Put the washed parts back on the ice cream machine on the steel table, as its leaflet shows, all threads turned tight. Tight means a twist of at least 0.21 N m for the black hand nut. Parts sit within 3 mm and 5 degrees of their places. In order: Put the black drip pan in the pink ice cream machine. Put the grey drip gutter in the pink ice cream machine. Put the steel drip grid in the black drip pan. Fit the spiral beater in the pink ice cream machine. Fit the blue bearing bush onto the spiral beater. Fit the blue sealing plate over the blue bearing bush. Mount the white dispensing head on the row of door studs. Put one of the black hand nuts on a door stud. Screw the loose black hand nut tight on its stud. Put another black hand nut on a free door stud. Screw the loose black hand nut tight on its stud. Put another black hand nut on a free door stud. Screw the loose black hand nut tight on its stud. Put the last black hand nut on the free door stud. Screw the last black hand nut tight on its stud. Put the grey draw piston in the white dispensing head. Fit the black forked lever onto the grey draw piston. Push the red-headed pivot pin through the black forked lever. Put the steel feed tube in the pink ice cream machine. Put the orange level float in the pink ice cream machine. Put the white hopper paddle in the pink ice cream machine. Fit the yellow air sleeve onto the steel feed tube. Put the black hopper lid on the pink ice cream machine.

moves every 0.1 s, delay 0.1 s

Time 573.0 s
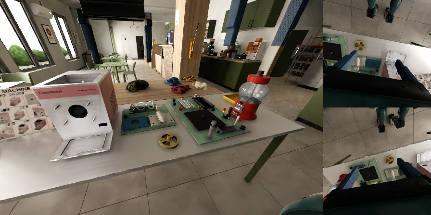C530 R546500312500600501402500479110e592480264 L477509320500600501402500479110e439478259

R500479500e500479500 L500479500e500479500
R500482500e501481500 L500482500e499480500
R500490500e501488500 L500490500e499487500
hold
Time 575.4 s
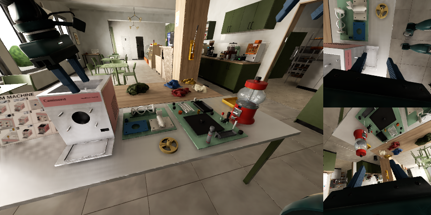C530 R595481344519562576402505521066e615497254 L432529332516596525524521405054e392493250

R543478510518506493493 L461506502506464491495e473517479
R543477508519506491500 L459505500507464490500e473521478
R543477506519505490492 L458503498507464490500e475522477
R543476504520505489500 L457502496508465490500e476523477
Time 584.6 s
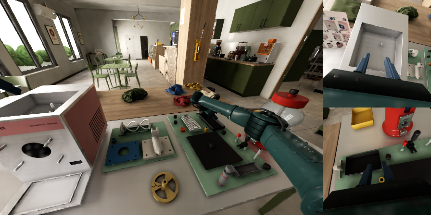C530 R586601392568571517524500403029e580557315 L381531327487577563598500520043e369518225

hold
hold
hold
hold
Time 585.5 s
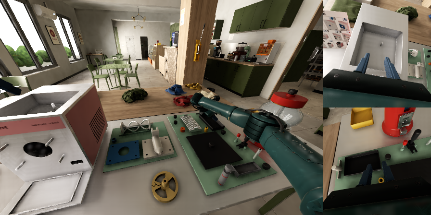C530 R588607393569571517524500403029e579559315 L381531327487576563598500520043e369518225

R509529504
R505517502
R502506501
hold
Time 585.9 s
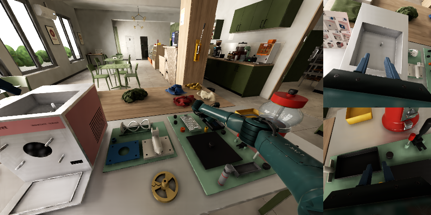C530 R591615394569571517524501403029e577562315 L381531327487576563598500520043e369518225

hold
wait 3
R508506501
R515512501500500500497
R518515501
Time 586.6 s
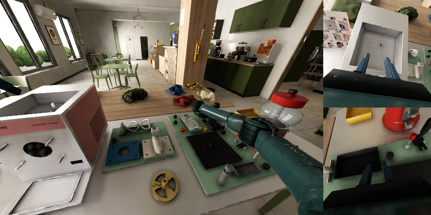C530 R593617394569571517524500403029e578563315 L381531327487576563598500520043e369518225

R517514502
R514512502
R509509501500500500500
R507508501
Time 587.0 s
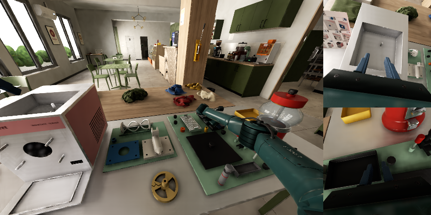C530 R600623395569571517524500403026e577566314 L381531327487576563598500520043e369518225

R507508502
R507508502
R506507501
R503504501
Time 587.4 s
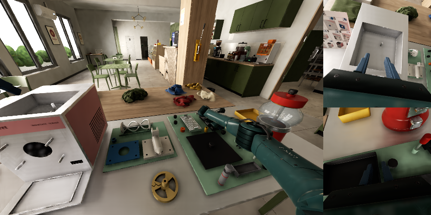C530 R603626396569571517524500403026e574567315 L381531327487576563598500520043e369518225

hold
hold
R500500500500500500474
hold
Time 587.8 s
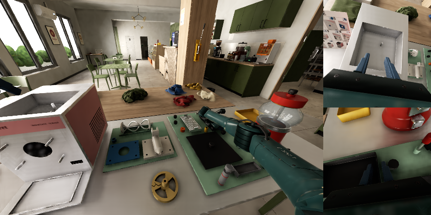C530 R603627396569571517524500403025e574567315 L381531327487576563598500520043e369518225

hold
hold
hold
hold
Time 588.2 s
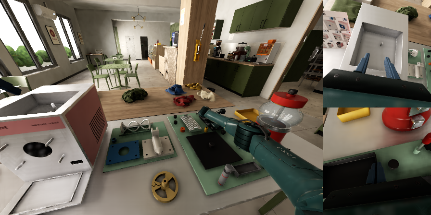C530 R603627396569571517524500403002e574567315 L381531327487576563598500520043e369518225

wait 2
R500489500
R500478500
R499474499
R495475497500499500500
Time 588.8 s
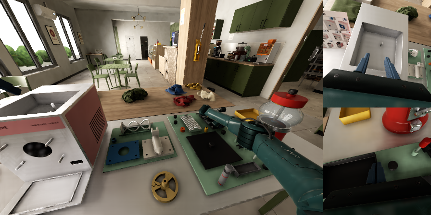C530 R603621396569571517524500403002e579564314 L381531327487576563598500520043e369518225

R486478491500494500500
R477480485501490500500
R472480480500488500500
R466478477500485500500
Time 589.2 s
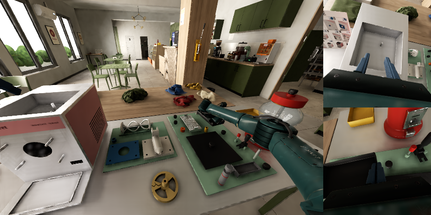C530 R595611391566570525535501406002e592560309 L381531327487576563598500520043e369518225

R461477474500482500500
R458476472500482500500
R457474472500481500500
R457474472499481500500
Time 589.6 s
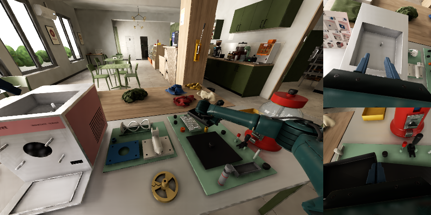C530 R578601379557570542559501419002e601556304 L381531327487576563598500520043e369518225

R457475472499482500500
R456475472500482500500
R456475471500481501500
R456475471500481501500e498490503
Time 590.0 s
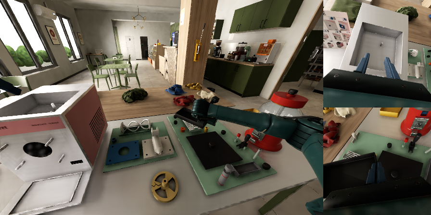C530 R559590367544570556579500439002e603553303 L381531327487576563598500520043e369518225

R456475472500481500500e495489506
R455475472500481500500e490489509
R461478475500483500500e488492509
R477487486
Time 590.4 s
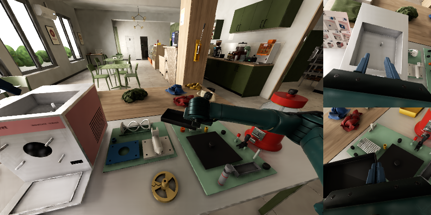C530 R539578353524570567594500466002e599549306 L381531327487576563598500520043e369518225

R493496496500497501500
hold
hold
R499500500 B498501502
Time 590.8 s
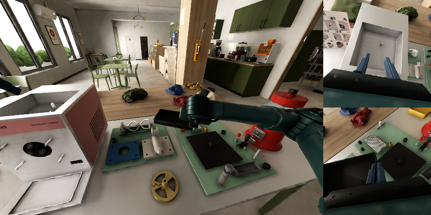C530 R537577352522570568595500469002e599548307 L381531327487576563598500520043e369518225

B493504510
B483509523
B472514537
B463518550
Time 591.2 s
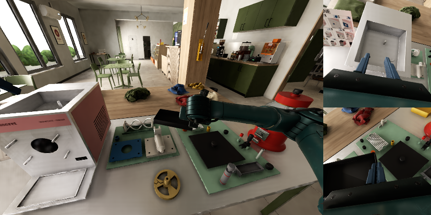C531 R537577352522571567595500469002e596548306 L381531327486577563598501520043e368518220

B456521559
B450523567
B447524570
B446524572
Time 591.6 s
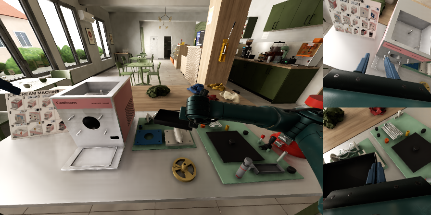C530 R537577352522570568595500469002e595548306 L381531327487576563598500520043e368518218

B448523569
B452522564
B458520557
B467516546
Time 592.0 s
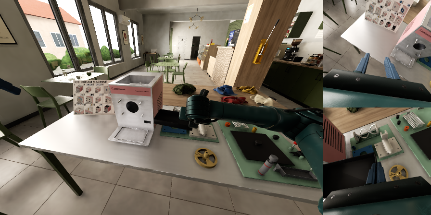C530 R537577352522570568595500469002e596548307 L381531327487576563598500520043e369518220

B476512533
B487507519
hold
hold
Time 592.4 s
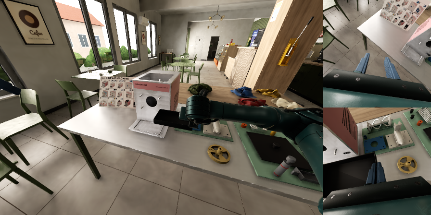C530 R537576352522570568595500469002e599548307 L381531327487576563598500520043e370518225

hold
hold
hold
hold
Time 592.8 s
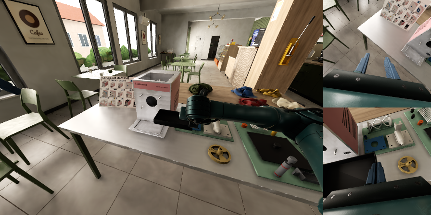C530 R537577352522570568595500469002e599548307 L381531327487576563598500520043e369518225

hold
R479515505e482496512
R458529511e462496523
R450534514e454502524
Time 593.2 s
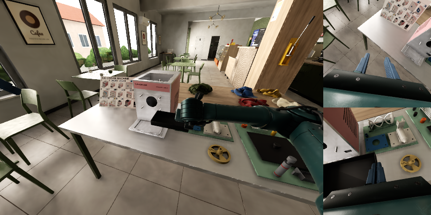C530 R528583355523570568595500468002e590548312 L381531327486576563598500520043e369518225

R449535514e452511520
R450535513e449515516
R451535513
R453534515
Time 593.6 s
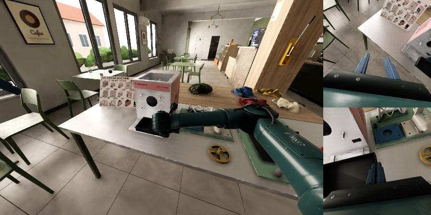C530 R504600362523570567595500468002e568553319 L381531327487576563598500520043e369518225

R458531517
R471524521
R485517524
R497510527
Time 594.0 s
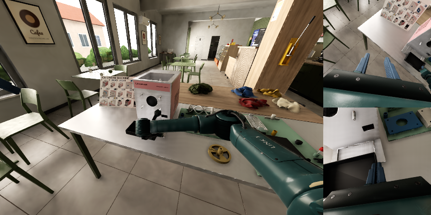C530 R494609370523570567595500468002e554559319 L381531327487576563598500520043e370518225

R503507528
R507506530
R509505531
R511504532
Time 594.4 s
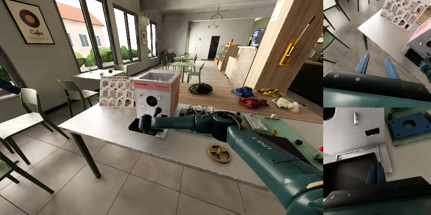C530 R496612383522570567595500469002e552559319 L381531327487576563598500520043e369518225

R510503530
R506502518
R502500506
hold
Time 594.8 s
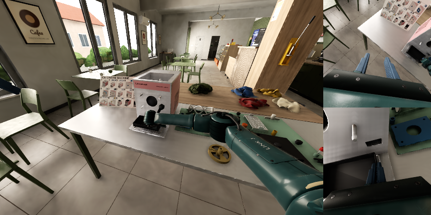C530 R499613391522570568595500469002e551560319 L381531327487576563598500520043e369518225

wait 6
R501500501
R502501501502500499500
R502502501503501497500
R502503501503501497500
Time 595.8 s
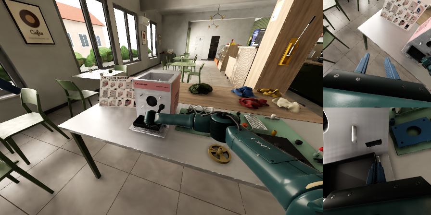C530 R500613392523569569595499468002e551560319 L381531327487576563598500520043e369518225

R502502502503501497500
R503502502503501498500
R502502501503500498500
R501503500
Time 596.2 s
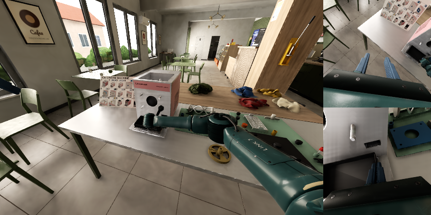C530 R501615392528564572594496467002e550561319 L381531327487576563598500520043e369518225

R500504499500500500500
R500504500
R499503501
R497502501
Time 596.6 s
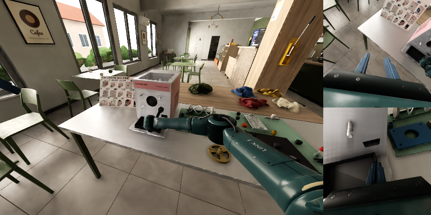C530 R501616392528564572594496467002e549562319 L381531327487576563598500520043e369518225

R497502501501500501500
R498502500501500502500
R500503500501500503500
R500503500501500503500
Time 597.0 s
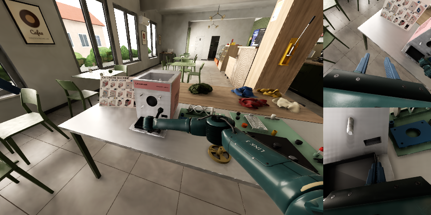C530 R500617393527564572594498467002e549563318 L381531327487576563598500520043e369518225

R500503499501500503500
R499501496
R499500495499500501500
R499501497497500501500
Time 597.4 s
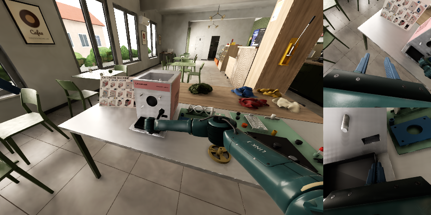C530 R500618392525564573594501467002e550563318 L381531327487576563598500520043e369518225

R498502497495499501500
R498503498494499502500
R499503498495500502500
R499502498497500501500
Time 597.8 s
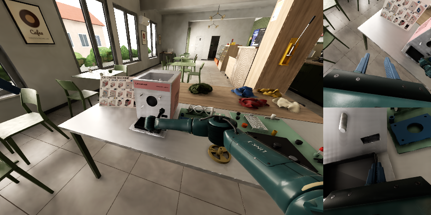C530 R500619392524569569594501467002e550563318 L381531327487576563598500520043e369518225

R500502499
R500503499
R500504499
hold
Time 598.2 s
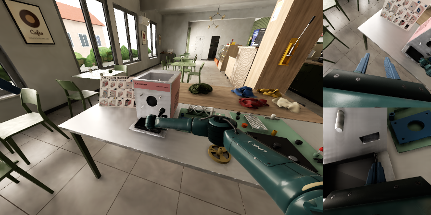C530 R501620392523570568594501467002e550564318 L381531327487576563598500520043e369518225

R499501499
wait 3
R500500500500500500514
hold
hold
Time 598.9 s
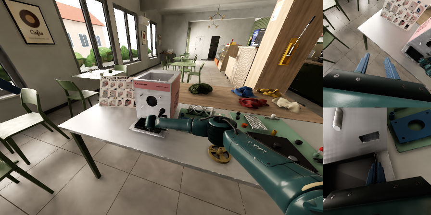C530 R500620392523570568594501467010e550564318 L381531327487576563598500520043e369518225

hold
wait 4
R501500501
hold
hold
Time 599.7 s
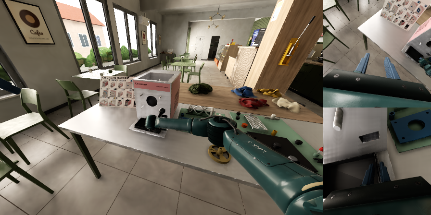C530 R501620393523570568594501467016e550564318 L381531327487576563598500520043e369518225

hold
R498491492
R495482485
R495479483
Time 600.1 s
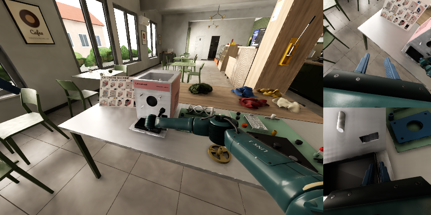C530 R500617389523570568594501467016e552562319 L381531327487576563598500520043e369518225

R500481484499502501507
R519485488495508505500e519488502
R540488493491515509511
R555491496489519512500
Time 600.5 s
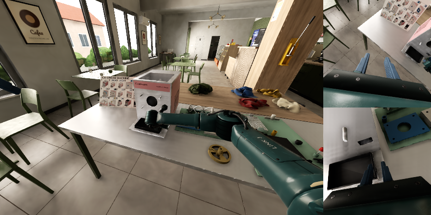C530 R508610384525576560590505456031e561558319 L381531327487576563598500520043e369518225

R561493497488521513508
R562493497487522514500
R560493497487522514508
R561493498487522514500
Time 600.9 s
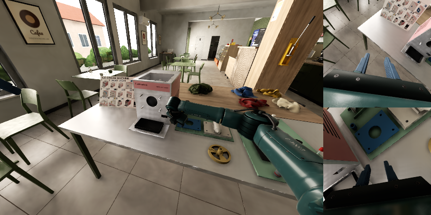C530 R534607382523590536569511428047e580556316 L381531327487576563598500520043e369518225

R561492498487522514507
R559492497487522513500
R559491498488522513508
R560491498488522513500
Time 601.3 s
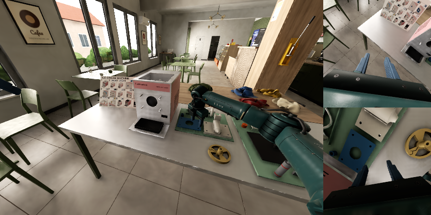C530 R561603381511599512539507408062e592555310 L381531327487576563598500520043e369518225

R555491498488520512500
R533494499493513508500
R510498500
hold
